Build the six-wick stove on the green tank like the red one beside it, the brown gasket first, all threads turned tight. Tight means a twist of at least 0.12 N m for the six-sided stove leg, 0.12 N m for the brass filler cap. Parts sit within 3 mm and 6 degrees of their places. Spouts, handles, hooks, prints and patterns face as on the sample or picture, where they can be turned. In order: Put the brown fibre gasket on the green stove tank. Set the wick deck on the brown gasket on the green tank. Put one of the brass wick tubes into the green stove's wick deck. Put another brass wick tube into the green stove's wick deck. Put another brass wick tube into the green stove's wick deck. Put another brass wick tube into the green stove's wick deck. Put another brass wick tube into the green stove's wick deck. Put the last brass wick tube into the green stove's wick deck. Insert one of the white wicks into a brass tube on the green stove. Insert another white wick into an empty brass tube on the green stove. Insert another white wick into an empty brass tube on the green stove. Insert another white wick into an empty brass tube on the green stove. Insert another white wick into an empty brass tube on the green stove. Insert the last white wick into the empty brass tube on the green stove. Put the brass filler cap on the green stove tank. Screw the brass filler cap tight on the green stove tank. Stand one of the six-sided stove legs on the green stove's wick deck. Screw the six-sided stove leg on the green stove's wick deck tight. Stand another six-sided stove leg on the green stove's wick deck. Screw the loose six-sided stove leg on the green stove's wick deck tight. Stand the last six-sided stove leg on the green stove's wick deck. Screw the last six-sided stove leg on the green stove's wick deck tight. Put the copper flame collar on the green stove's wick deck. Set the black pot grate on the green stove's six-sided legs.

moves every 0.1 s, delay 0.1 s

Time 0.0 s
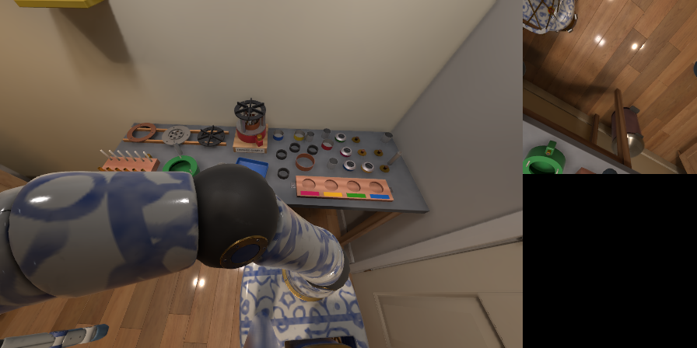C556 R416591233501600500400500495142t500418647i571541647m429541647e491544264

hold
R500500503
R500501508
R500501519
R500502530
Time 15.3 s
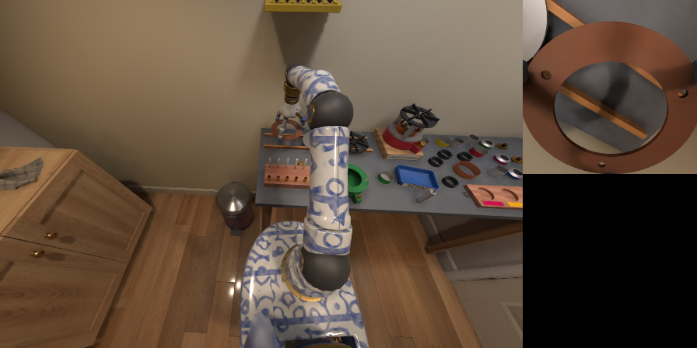C556 R531644407500600501400500498141t500422647i568539647m431539647e536565329

R544491458499505500500
R545496457499505500500
R546498457499505500500
R546498458499505500500
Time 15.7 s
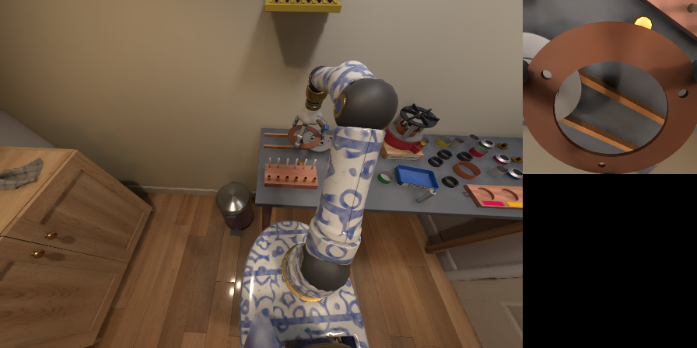C556 R549641390500600501400500505141t500422647i568539647m431539647e544551315

R545498458499505500500
R545497458499505500500
R545497458499505500500
R545498458499505500500
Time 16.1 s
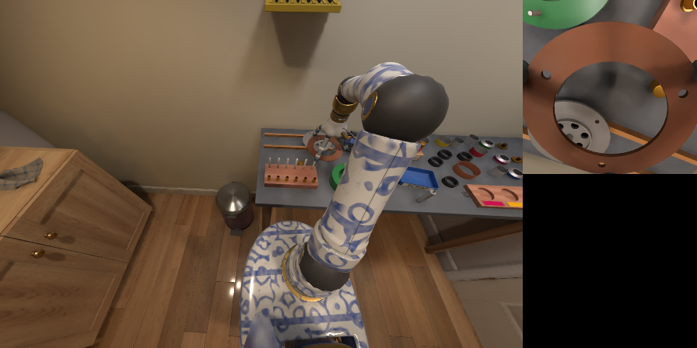C556 R568640372499600501401499512141t500422647i568539647m431539647e549543302

R544500459499505499500
R542506461499505499500
R538513465500504500500
R528520475500503500500
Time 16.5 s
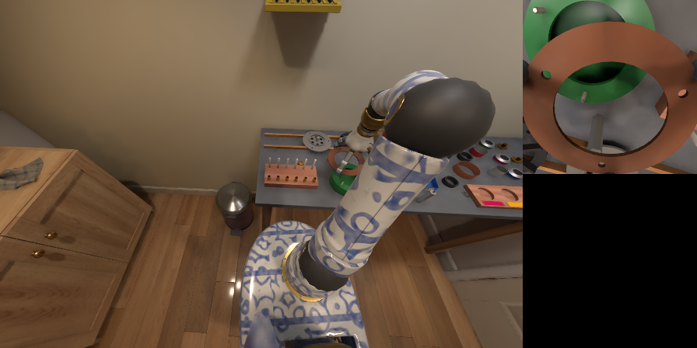C556 R586641355500600500402500519141t500422647i568539647m431539647e552539292

R518523484
R508520492
R503513497
R500506500
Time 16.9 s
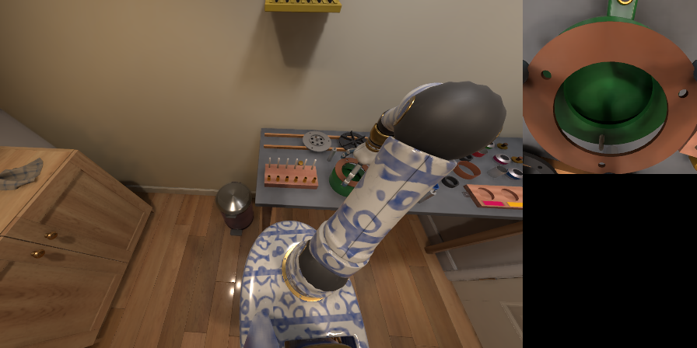C556 R593650349500600500402499521141t500422647i568539647m431539647e556540292

R500502500
hold
R500500500i484490505m517490505
hold
R500502501500501500500
R501504500500501499500
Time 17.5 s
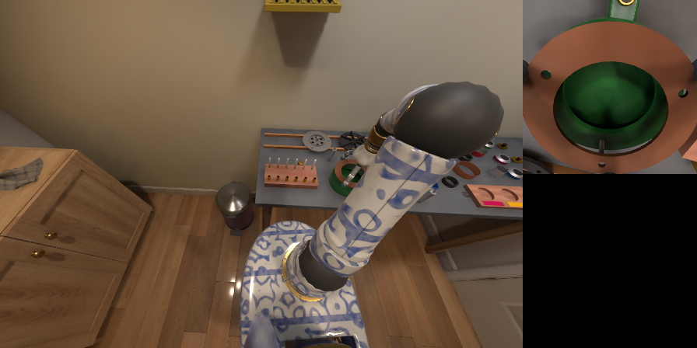C556 R593651349500600500402500521141t500422647i569539647m431539647e556540293

R501506500
R500506500
R500505500
R500505500
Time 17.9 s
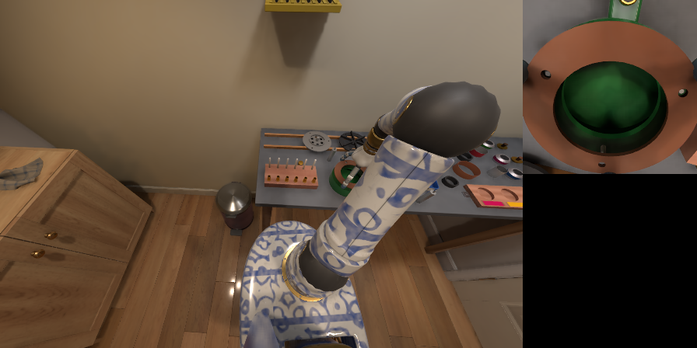C556 R593653349501600500402501522141t500422647i569539647m431539647e557541294

R500505500
R500505500
R500506500
R500506500
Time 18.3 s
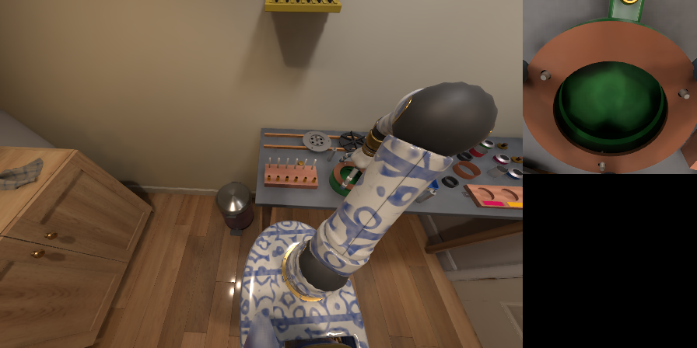C556 R593655349501600500402501522141t500422647i569539647m431539647e558542295

R500505500
R500505500
R500504500
R500500500
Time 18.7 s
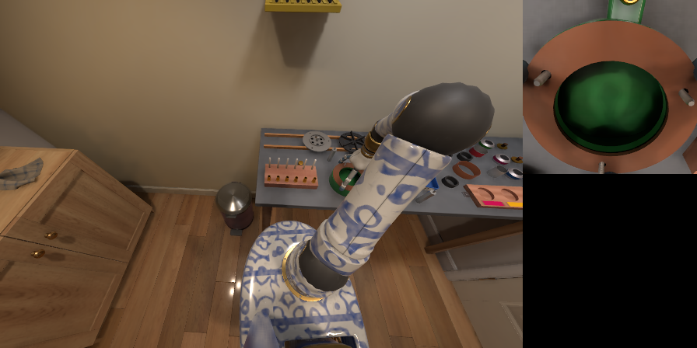C556 R593657349501600500402501522141t500422647i569539647m432539647e558542296

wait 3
Ri482491504m516489504
hold
Rt500511503i483492504m515490504
Rt500505502i492496503m508496503
Rt500501500i501500500m500501500
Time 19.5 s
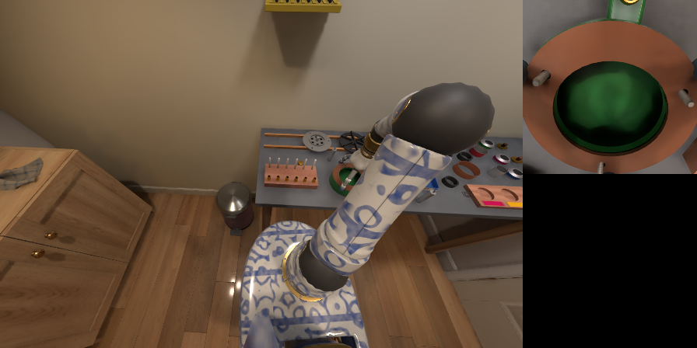C556 R593657349501600500402501522142t500421647i570539647m431539647e558542296

Rt500499500m499501500
Rt500499500i502501500m499501500
Rt500498501i502501500m499501500
Rt500497500i503502499m498501499
Rt500495498i502502498m497502498
Rm497502498
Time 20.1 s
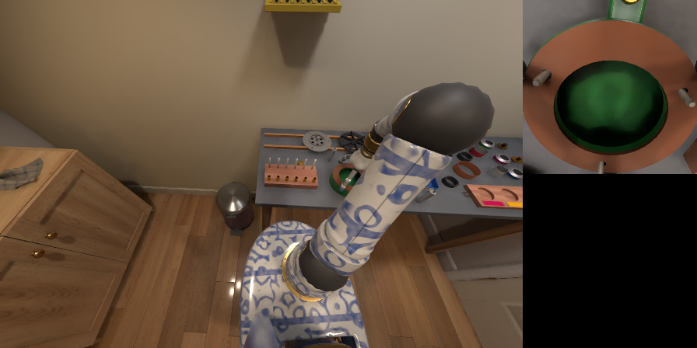C556 R593658349501600500402501522142t500418647i573540646m429540646e558542296

Ri501502499
hold
hold
hold
Rm500501500
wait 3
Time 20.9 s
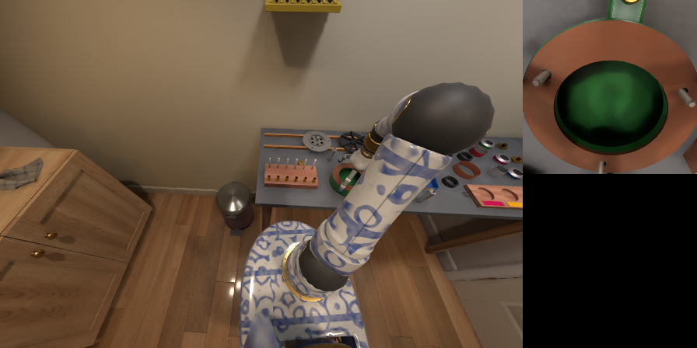C556 R593657349501600500402501522142t500414645i575543645m426543644e558542296

R500497500
R500492500
R500485500
R500478500
R500478500
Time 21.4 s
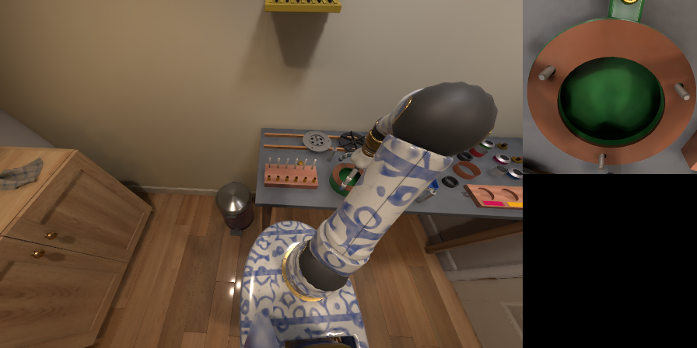C556 R593654349501600501402501522142t500414645i575543645m426543644e557541294

R500484500
R500491500
R500496500
hold
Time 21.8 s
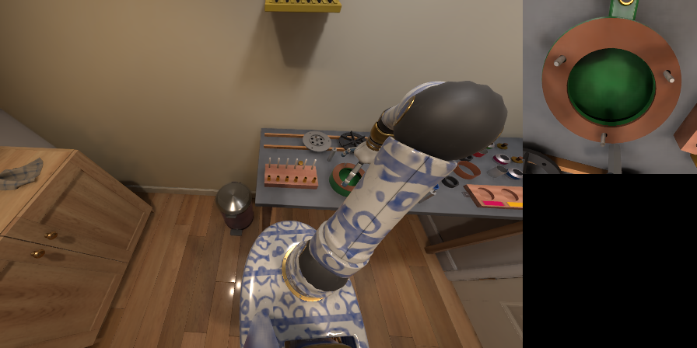C556 R593647349501600501402501522142t500414645i575543645m426543644e555539291

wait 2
Rt500501500i499500500m500499500
Rt500502501i498499501m501499501
Rt500503502i497498502m503498502
Rt500503502
hold
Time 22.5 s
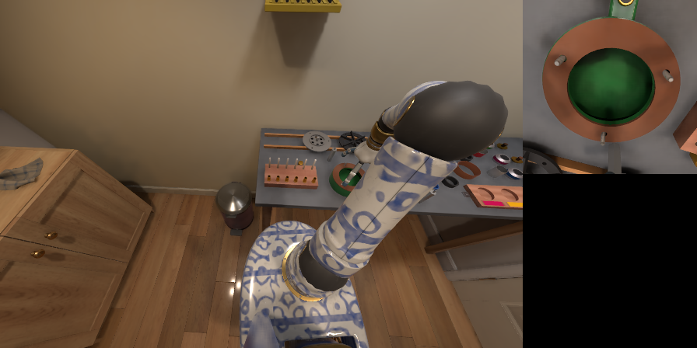C556 R593647349501600500402501522142t500416646i573542646m427542646e555539291

hold
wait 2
R500495501
R499491504
R496488510500499500500
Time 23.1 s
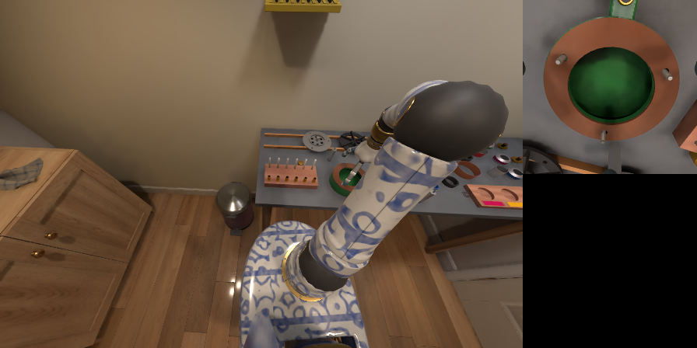C556 R593646349501600500402501522142t500418647i571541647m429541646e555539291

R493487517500497500500t500503500i497499500m503498500
R491490522500496500500t500509500i492496500m508496500
R491494525500496500500t500511500i490494500m511494500
R491498525500497500500t500510500i491494500m510494500
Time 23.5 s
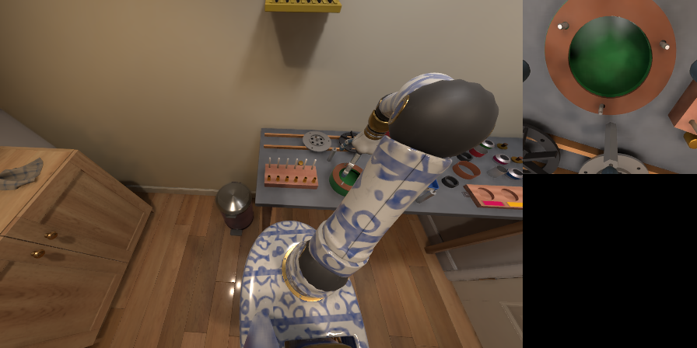C556 R590641357501600500402501518136t500424647i566538647m434538647e554540293

R491499525500497500500t500508500i491494500m510494500
R490500525500496500500t500506500i490495500m510494500
R490501525500496500500t500505500i490495500m510494500
R491502525501496500500t500506500i490495500m510494500
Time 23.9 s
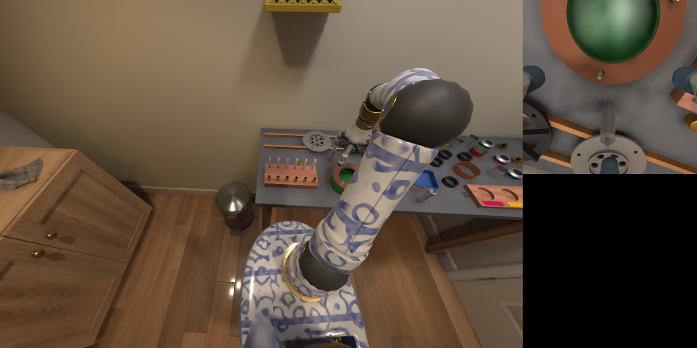C556 R586641368501600500401501513111t500434647i554531647m447531647e555543299

R491502525501496500500t500507500i491494500m510494500
R491502524500497500500t500508500i490494500m510494500
R490502525500497500500t500508500i490494500m510494500
R490501525500496500500t500508500i490494500m510494500
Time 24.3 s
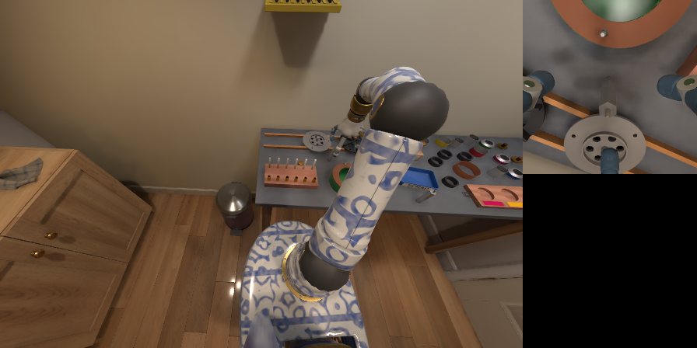C556 R582642378501600500400501508088t500442647i543525647m458524647e556547306

R490501525501496500500t500509500i490494500m511494500
R491502524501496500500t500509500i489494500m511494500
R491503525500496500500t500510500i489494500m511494500
R491503525500496500500t500512500i489494500m511494500
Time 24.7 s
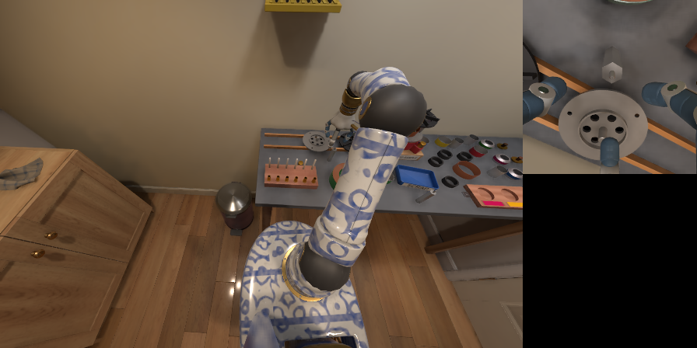C556 R578643389501600500400501502063t500453647i532518647m470517647e556553313

R491503525501497500500t500513500i489493500m510494500
R491504524501497501500t500513500i495497500m505497500
R491506524500496500500t500514499i495497499m504498499
R491509524500496500500t500508499
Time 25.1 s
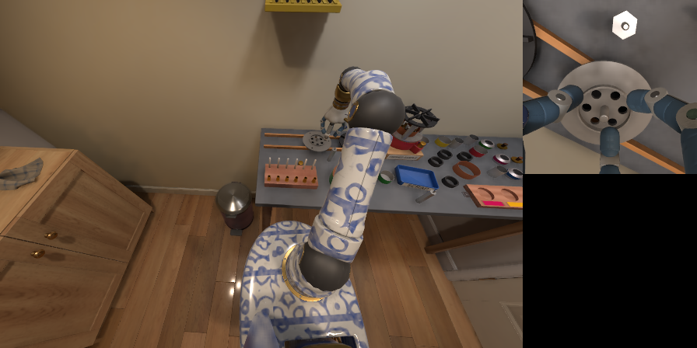C556 R574644399500600500400500497037t500468647i521512647m480512647e556560321

R491511522501497500500t500504498i492496497m507496497
R493515519501497500500t500502500i498499500m501499500
R494518516t500501500i499500500
R496517510500499500500t500505499i496498499m503498499
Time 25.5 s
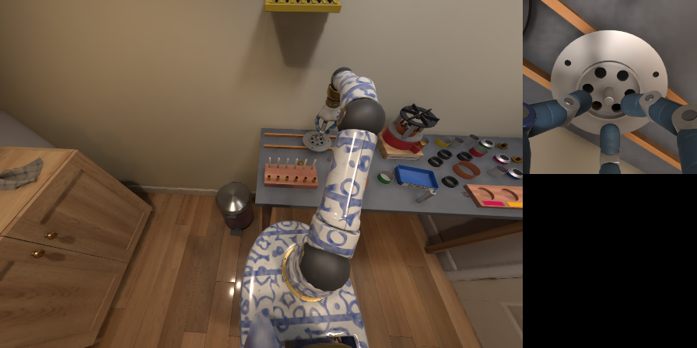C556 R571650408500600500400500492026t500475646i517510646m483510645e555569329

R499512504t500501501i501501501m499501501
R500506501t500501500i500499500m501500500
R500502500t500504499i496497498m505497498
Rt500501500i501500500m499500500
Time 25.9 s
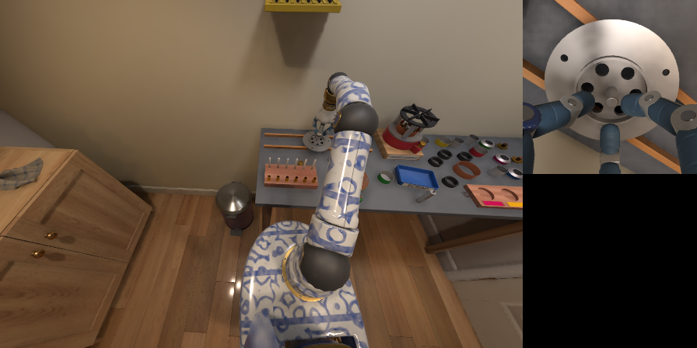C556 R570655410500600500400500491025t500477646i517510646m484510646e555573332

Rt500501501i502502501m497501501
R500500500
R499503499
R499507499
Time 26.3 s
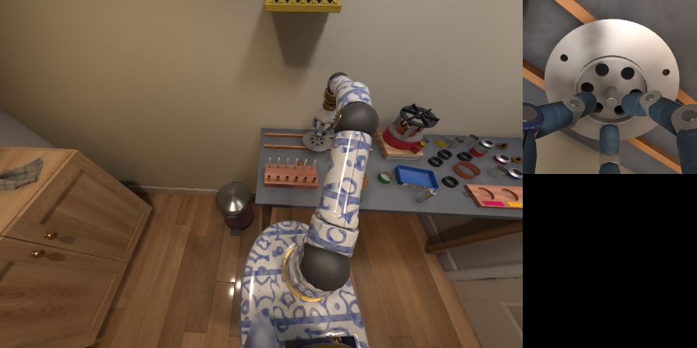C556 R570655410500600500400500491026t500478647i517510646m482510646e555573332

R499511499501500500500i501500500
R500515499
R500513500
R500509500
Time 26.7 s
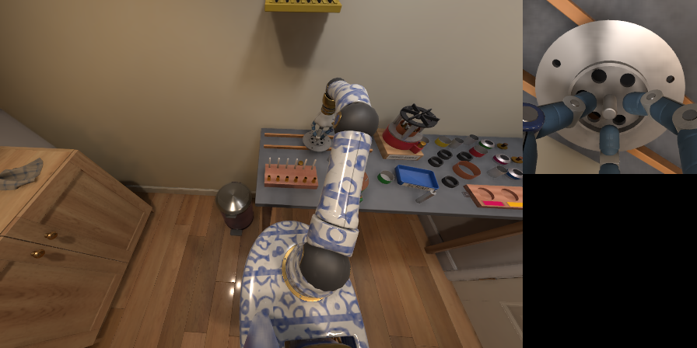C556 R570660409500600500400500491026t500479647i518511647m482510647e555573332

R500504500
hold
hold
R500500500t500504500i498499500m503499500
Rt500506500i496498500m504498500
